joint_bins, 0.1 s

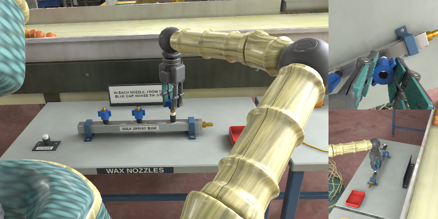R joints 117 29 69 87 -65 -84 -98, 814 -86 137, -1 2 -100, -49 -87 -1, 28. Torso joints 450. Camera -160 -287 623, 86 21 -46, 21 -98 -5

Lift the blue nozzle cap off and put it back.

127 128 127 128 127 130 128 0 128
